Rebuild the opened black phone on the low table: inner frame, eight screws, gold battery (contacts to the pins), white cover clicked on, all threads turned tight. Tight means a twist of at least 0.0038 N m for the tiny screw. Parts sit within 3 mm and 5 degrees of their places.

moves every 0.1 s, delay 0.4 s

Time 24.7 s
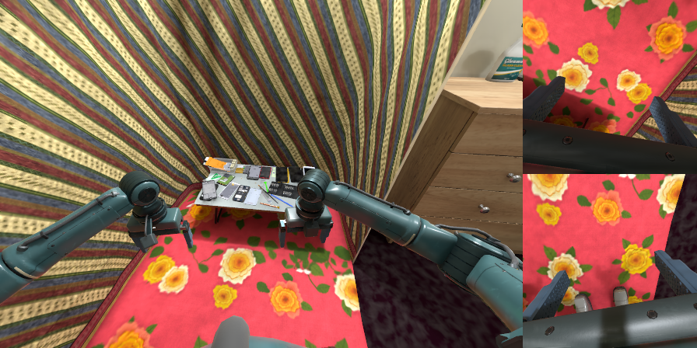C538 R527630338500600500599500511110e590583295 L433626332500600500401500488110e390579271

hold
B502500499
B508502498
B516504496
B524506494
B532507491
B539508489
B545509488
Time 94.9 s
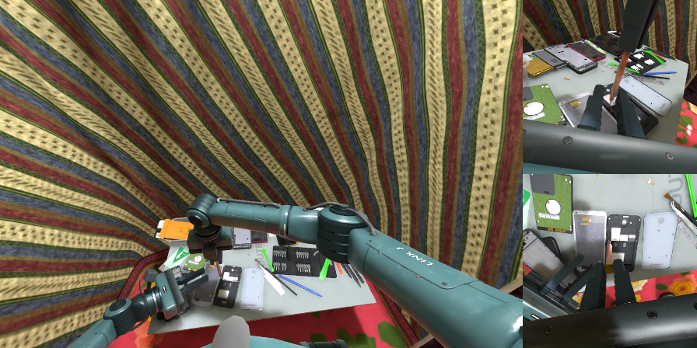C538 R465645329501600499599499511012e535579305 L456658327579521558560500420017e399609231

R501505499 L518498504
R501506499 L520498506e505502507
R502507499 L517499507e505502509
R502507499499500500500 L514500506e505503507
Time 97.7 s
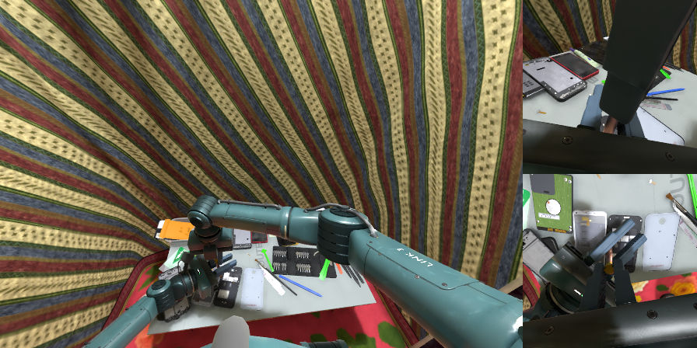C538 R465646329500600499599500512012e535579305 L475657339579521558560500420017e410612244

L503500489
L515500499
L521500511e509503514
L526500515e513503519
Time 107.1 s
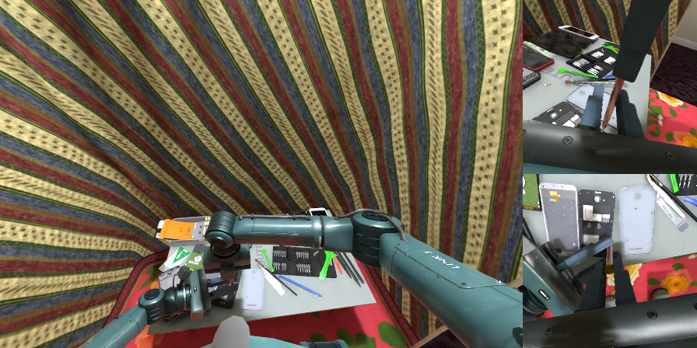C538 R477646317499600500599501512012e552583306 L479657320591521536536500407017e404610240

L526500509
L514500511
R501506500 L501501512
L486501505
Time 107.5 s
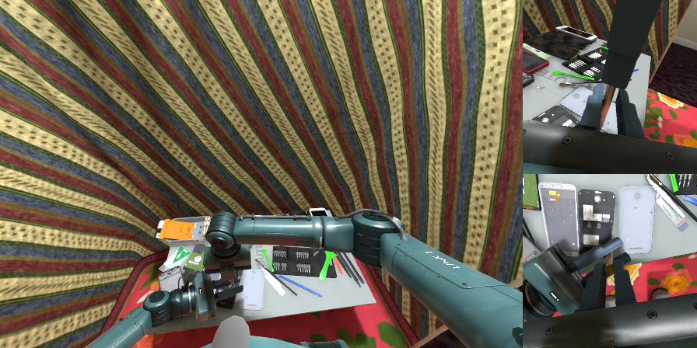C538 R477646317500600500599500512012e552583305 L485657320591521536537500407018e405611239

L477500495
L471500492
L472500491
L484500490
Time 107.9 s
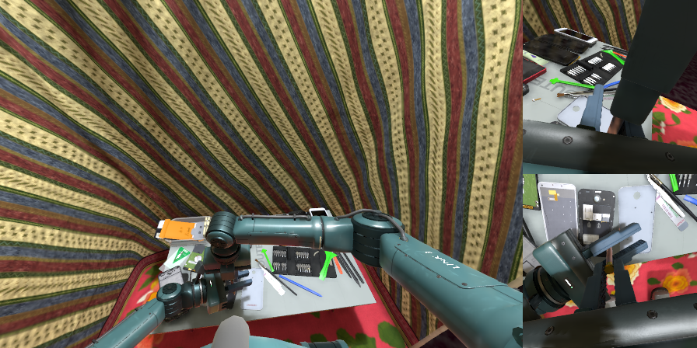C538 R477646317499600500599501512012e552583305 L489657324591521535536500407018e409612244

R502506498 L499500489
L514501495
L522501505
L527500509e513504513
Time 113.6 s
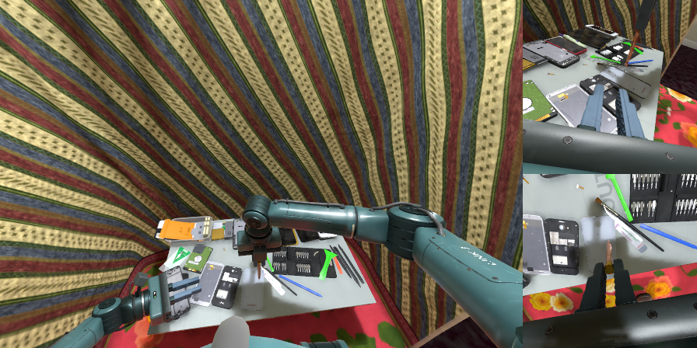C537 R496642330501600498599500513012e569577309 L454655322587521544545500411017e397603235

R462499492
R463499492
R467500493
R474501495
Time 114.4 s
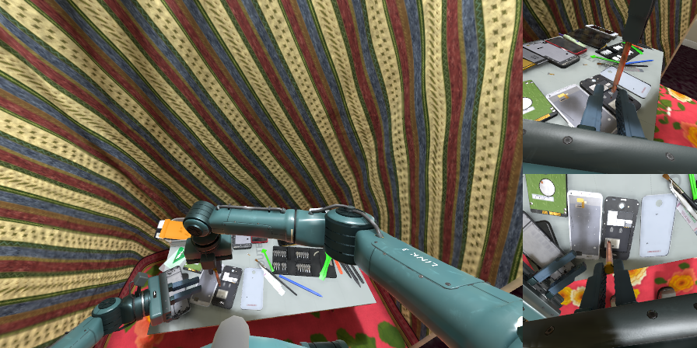C538 R464644321501600499599499512012e539580305 L453658319588521544545500410017e395606233

hold
hold
R501501499
R502502498
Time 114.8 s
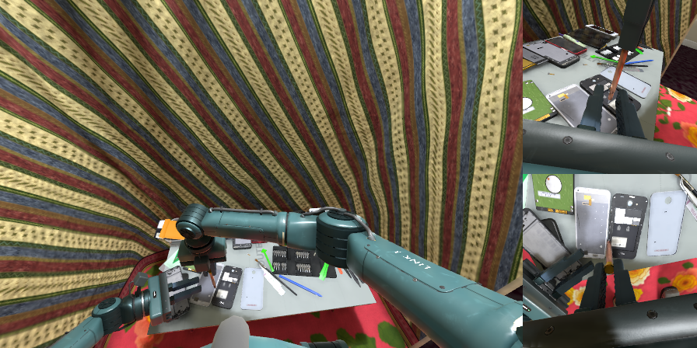C538 R462645321501600499599499512012e534580304 L453658319588521544545500410017e395606233

R501502498
R500502499
R500502499
R500502500
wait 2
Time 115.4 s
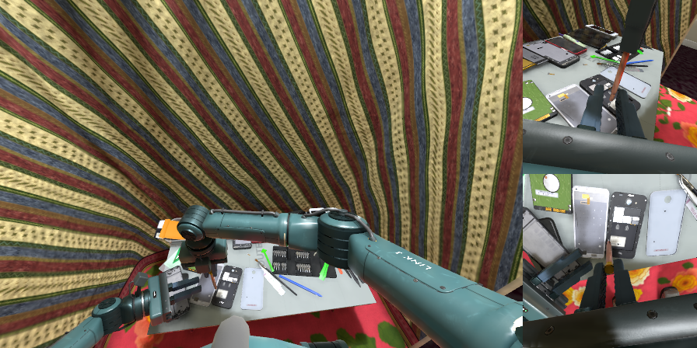C538 R463646320501600499599499512012e535581304 L453658319588521544545500410017e395606233

hold
R500500500
R500499500
hold
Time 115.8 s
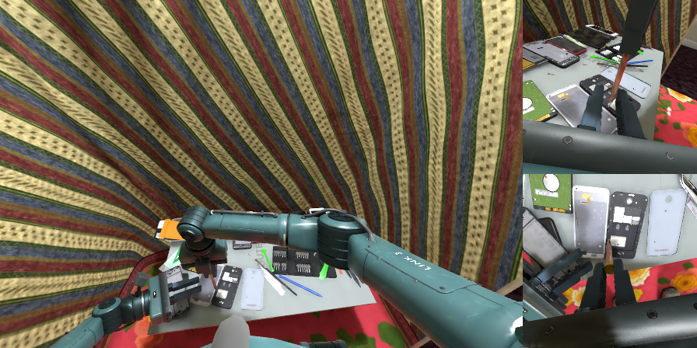C537 R463643322501600499599499513012e536578307 L454655322587521544545500411017e397603235

R500501501
hold
R500502500
hold
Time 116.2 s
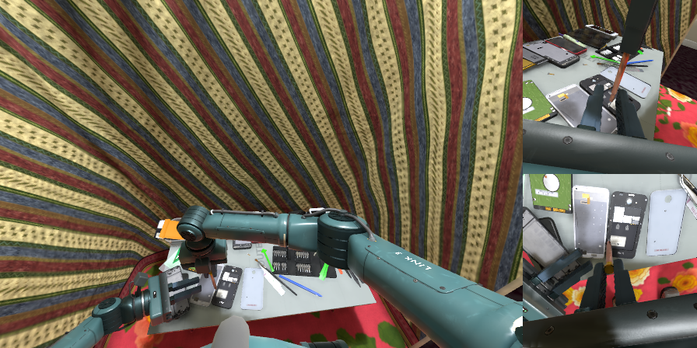C538 R462646320501600499599499512012e535581304 L453658319588521544545500410017e395606233

hold
R500503499 L509499500
R501504499 L518498501
R501505499 L520498502
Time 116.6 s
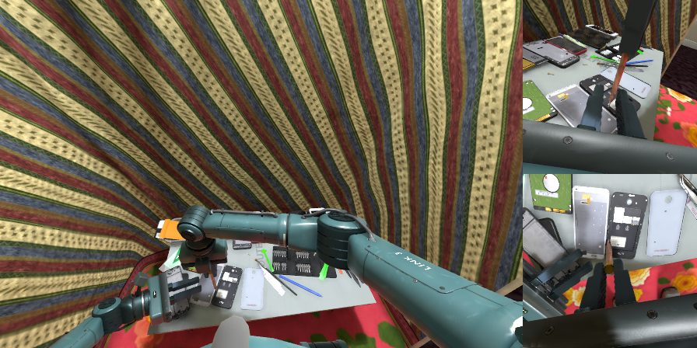C538 R462646320501600499599499512012e535581304 L453658319588521544545500410017e395606233

R501506499 L518499504
L516500503e503502505
L514500503
L517500506
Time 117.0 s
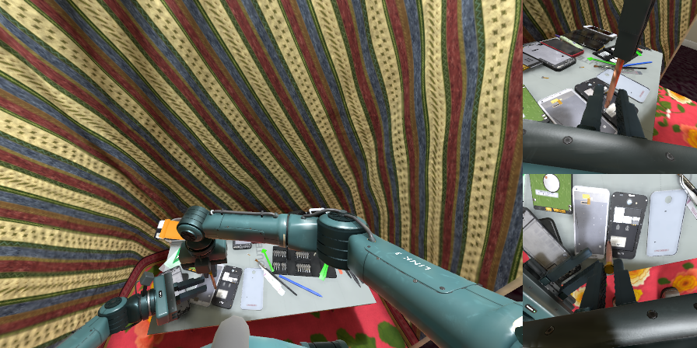C537 R463644322501600499599499513012e536579307 L458655322587521544545500411017e398604235

L523500509
L526500511
L525500510
R501506499 L514500511
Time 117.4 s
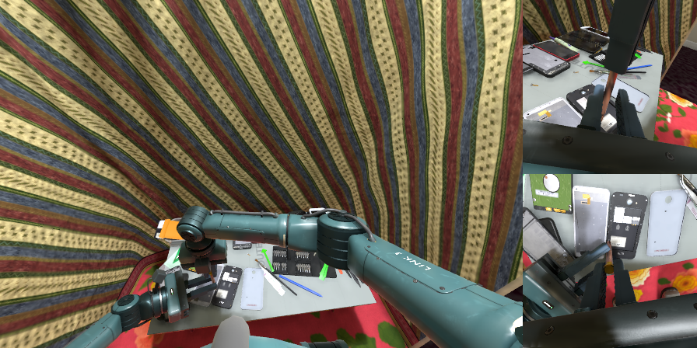C538 R462646320501600499599499512012e535581304 L465657321587521544545500410017e398607235

L500500511
L485501502
L477501492
L473501489
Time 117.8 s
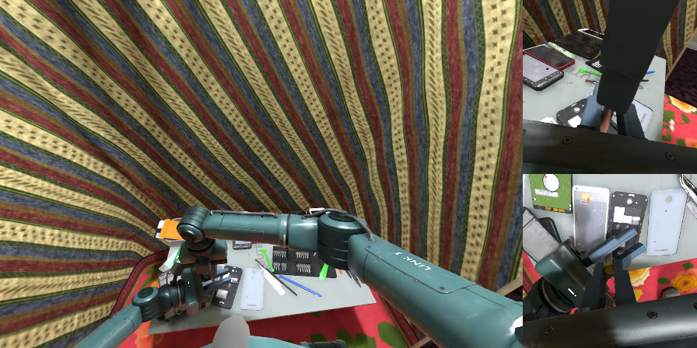C538 R462646320501600499599499512012e535581304 L475657326588521544545500411017e403610240

L475500488
R502506499 L485500488
L500500489
L514500497e502501500
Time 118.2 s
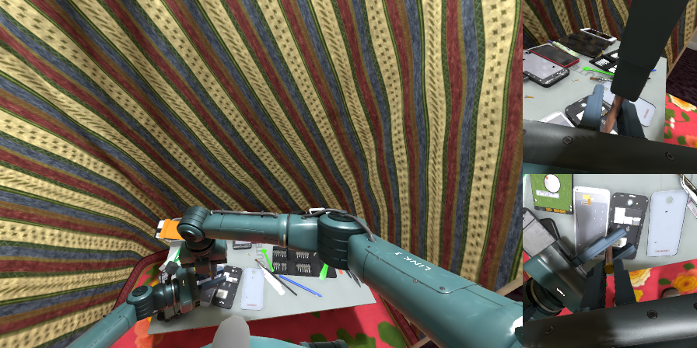C538 R462646320501600499599499512012e535581304 L468657326588521543544500410018e402609240

L522500507e508503509
R502506499500500500500 L528500511e513506514
L525500511e513506514
R501506500 L514500512e509503513
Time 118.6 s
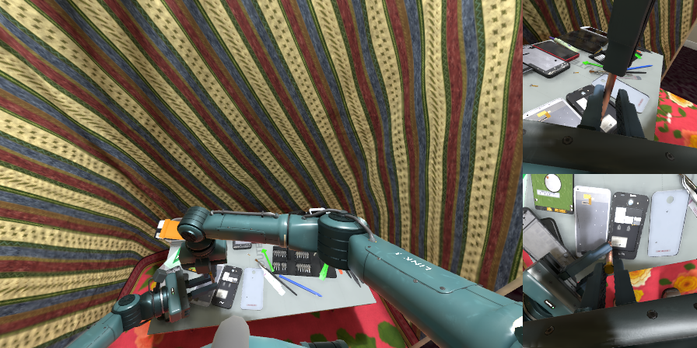C538 R462646320500600499599500512012e535581304 L465657321587521544545500411018e399608235

L500500511
L486501503
L478500493
L472500489
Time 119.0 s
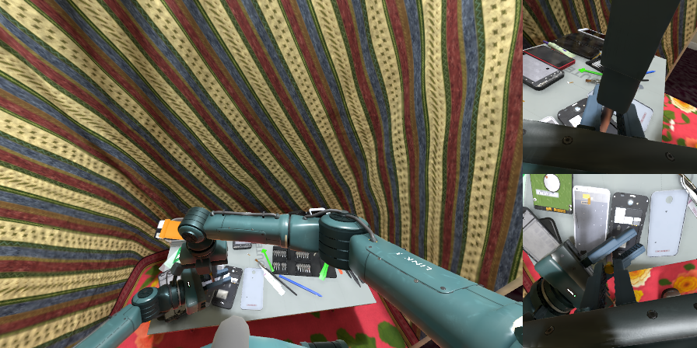C538 R462646320500600500599500512012e536581304 L474657326588521544545500410017e403610240

L474500488
L487500488
R502506499 L500500489
L514501497
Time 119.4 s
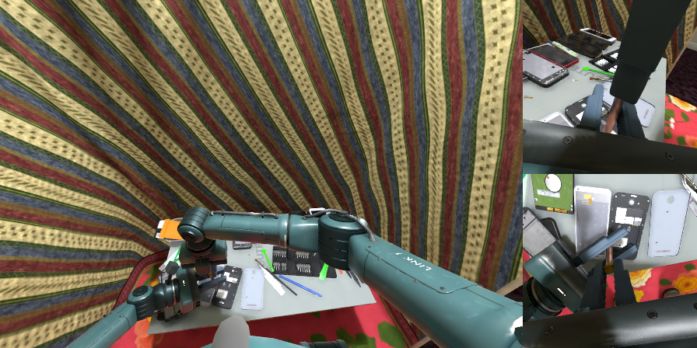C538 R462646320500600500599500512012e535581304 L468657326588521543544500410017e402609240

L522501507
L528501511
L526500511
R501506500500501500500 L514500512
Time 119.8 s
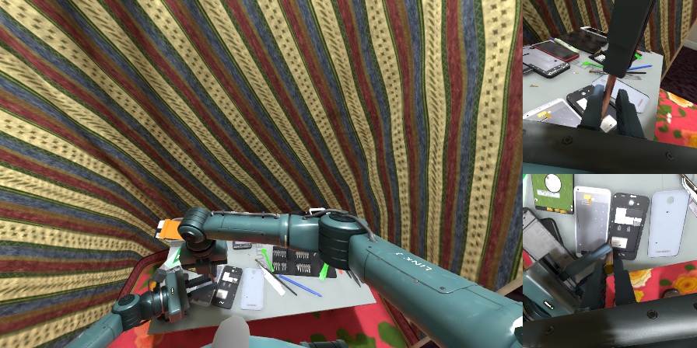C538 R462646320500600500599500512012e535581304 L464657321587521544545500411018e398608235

L500500511
L486501503e494496503
L478501493e487494493
R502506499500500500500 L472501489e485494488
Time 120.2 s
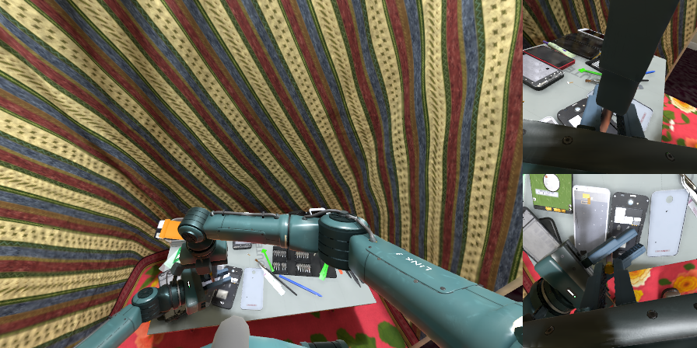C538 R462646320500600499599500512012e535581304 L474657326588521544545500410017e403610239

L472500488e486494487
L473500487e487493487
L475501487e488493487
L477501490
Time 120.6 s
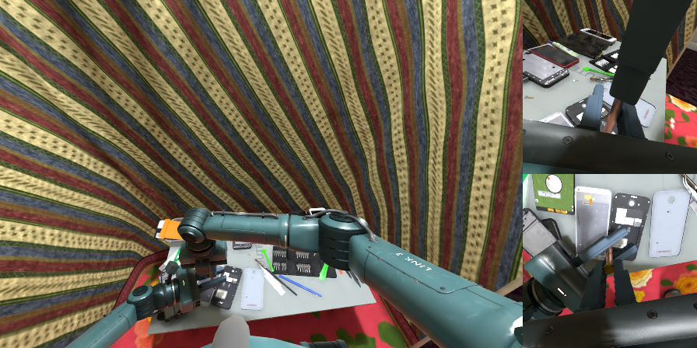C538 R462646320499600500599501511012e535581304 L469657326588521543544500410018e402609240

L479501493
L486500497
hold
hold
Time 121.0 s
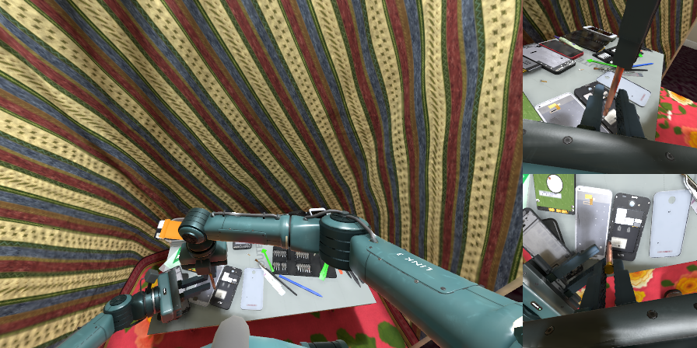C538 R462646320499600500599501512012e536582304 L458657320587521544545500410017e397606235

hold
R501502500
R499498501499500498500
R498498501
hold
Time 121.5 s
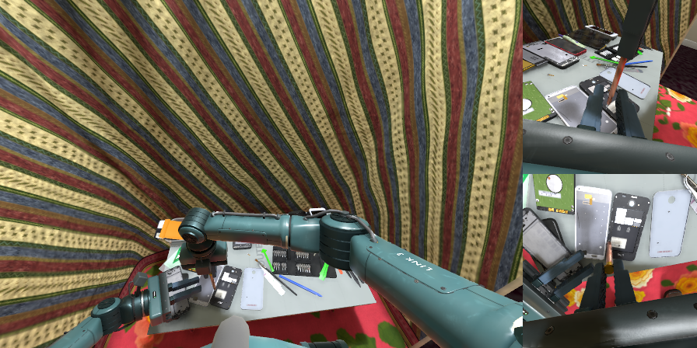C538 R462646320499600500599501511012e536582304 L453657319587521544545500410017e394605233

R500501500
R500502500
R500503500
R500503500
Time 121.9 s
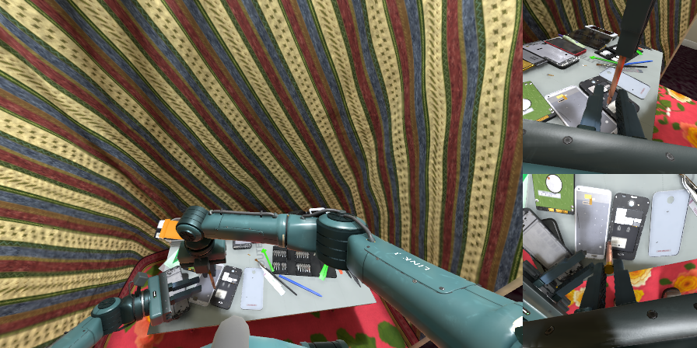C538 R461646320500600499599500511012e534581303 L453657319588521544545500410017e394605233

hold
hold
R501500500
R500498500
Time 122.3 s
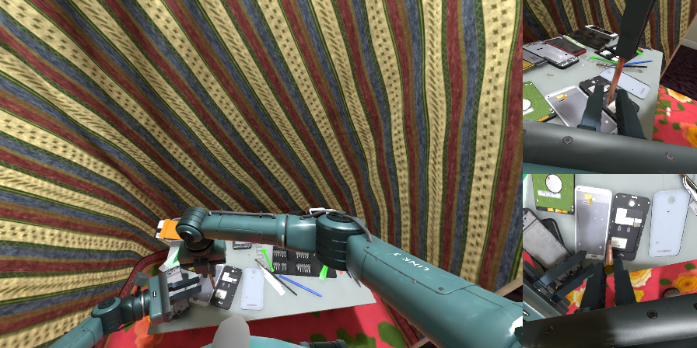C538 R461646320501600499599500511012e534581303 L453657319588521544545500410017e394605233

R500498500
R500499500
R501501500
R500502500
R500503499
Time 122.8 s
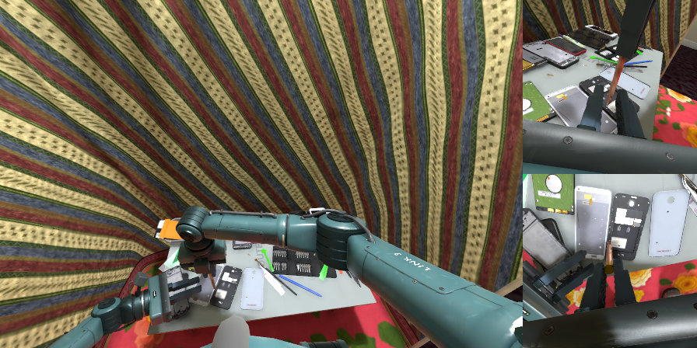C538 R461646320500600499599500511012e534581303 L453657319588521544545500410017e394605233

R500503499e500498501
hold
hold
R501503500 L508501501
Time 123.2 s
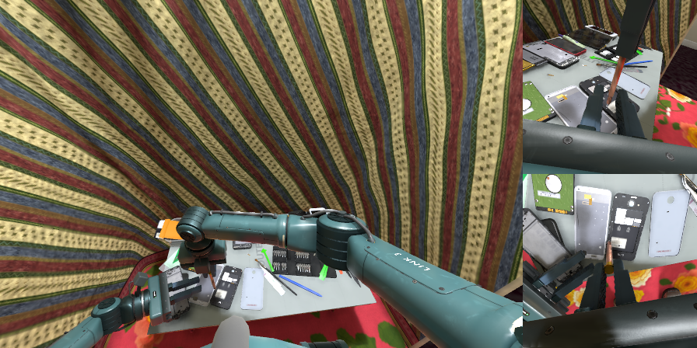C538 R462646320500600499599500511012e535581303 L453657319588521544545500410017e394605233

R501504499 L515501503
L517501504
L515501503
L514500502
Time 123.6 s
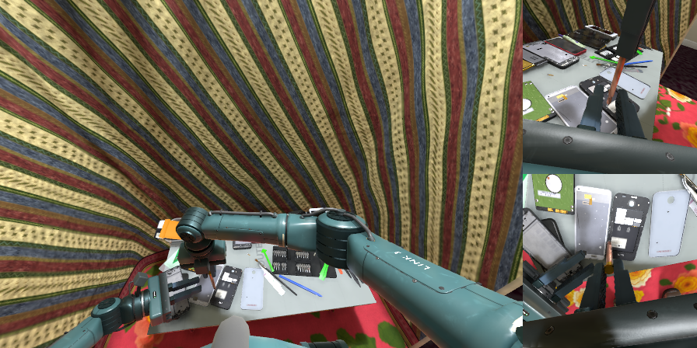C538 R462646320500600500599500512012e534580304 L453657319587521544545500411017e394605233

L515500501
L519500505
L524500510
L527500512
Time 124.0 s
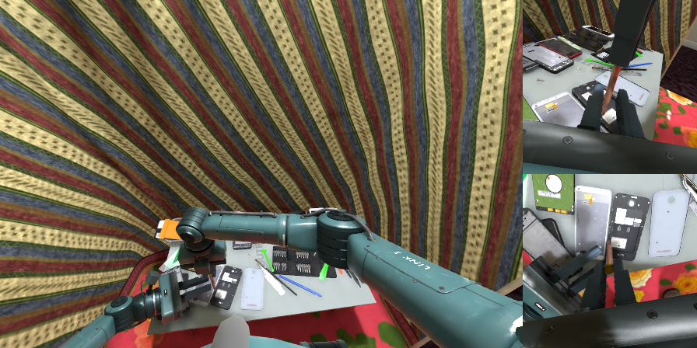C538 R462646320500600500599500512012e535581304 L460657320588521543545500410017e397607234

L525500512
R500504500 L514500512
L499500510
L485500502e493496502
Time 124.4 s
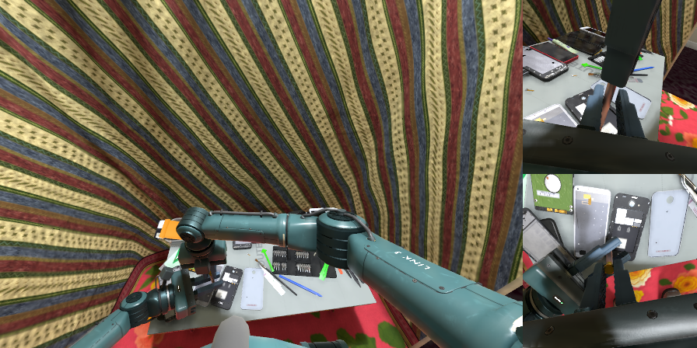C538 R462646320501600500599499511012e535581304 L469657324587521544545500411017e401609237

L477501493e487494493
L472501489e485494489
L472500488
L473500487
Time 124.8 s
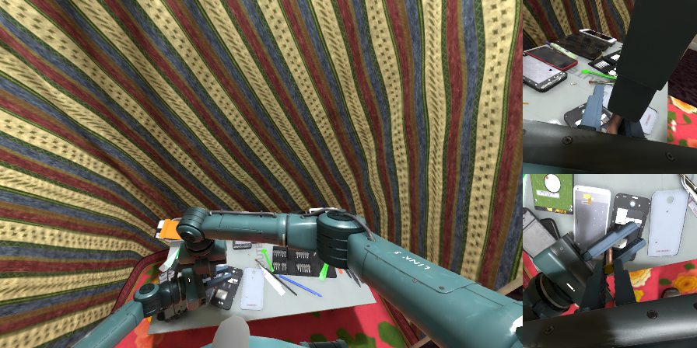C538 R462646320500600500599500512012e535580304 L473657328588521543544500410017e405610241

L475500487
L476500489
L479501493
L487501497
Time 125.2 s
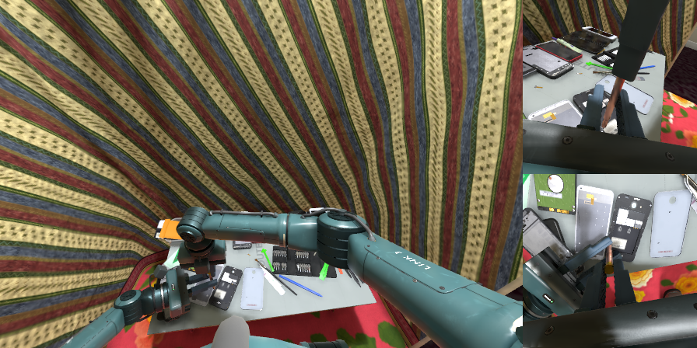C538 R461646320499600500599501512012e535581304 L462657323588521544545500410017e399608237

L496500499
hold
hold
R501500499
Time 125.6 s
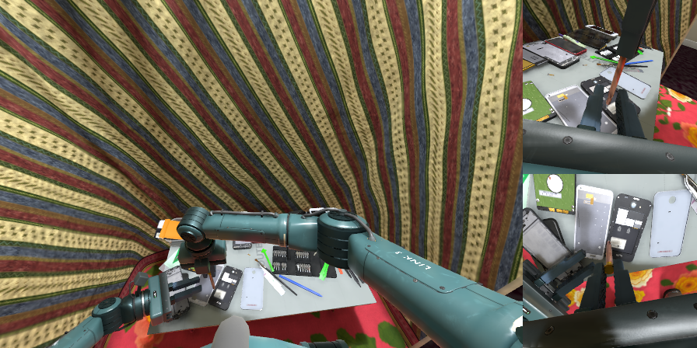C538 R461646320499600500599501512012e535581304 L452657319587521544545500411017e395605233

R500496499
R499493500
R499492500
R501493500
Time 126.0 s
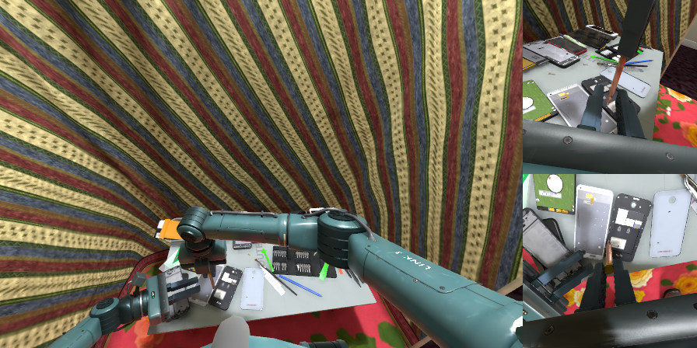C538 R461646320499600500599501512012e535581304 L452657319588521544545500410017e394605233

R505495500
R516498498
R527501496
R534503495
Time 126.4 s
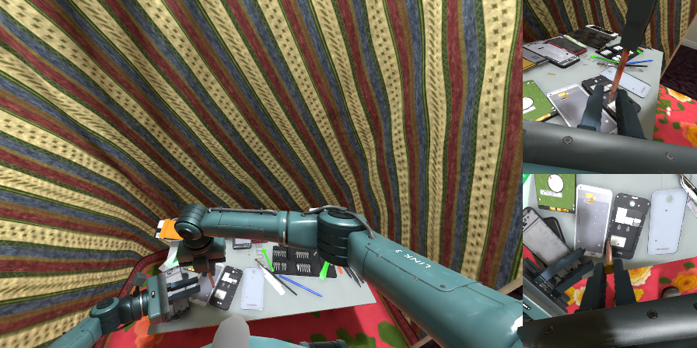C538 R461643320500600499599500512012e535580304 L452657319588521544545500410017e394605233

R536503494
R536503494e535500502
R533504495499500499500
R523506497
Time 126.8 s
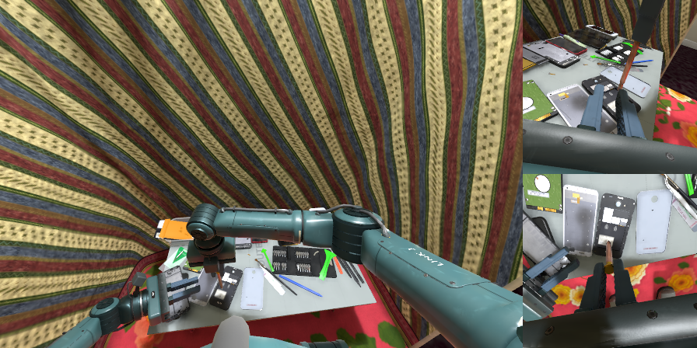C538 R470643319500600500599500511012e542580306 L452657319588521544545500410017e394605233

R512508498
R505505499
hold
hold
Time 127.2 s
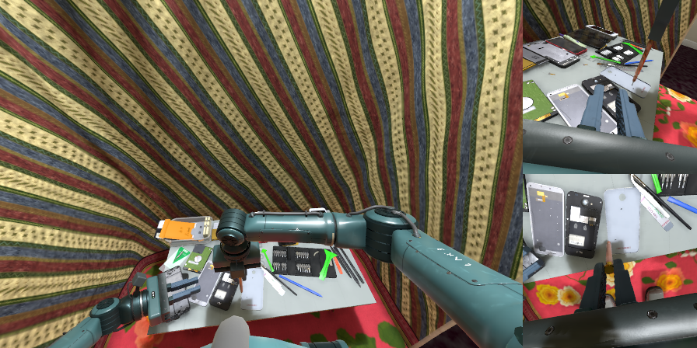C537 R485642319501600499599500512012e559579309 L453655321587521544545500411017e396603234

hold
R498501499 L507501494500506500500
R497502498 L514501489500513500500
R498504498 L516500488500515500500
L516499487500515500500
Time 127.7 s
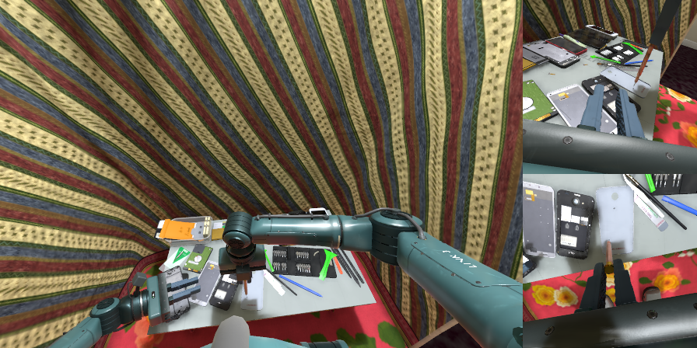C538 R487646316501600499599499512012e561582306 L452657319588521544545500410017e395605233

R500502500 L516500486500516500500
R501501500 L514500488500515500500
R502500500 L508500493500509500500
R502499501
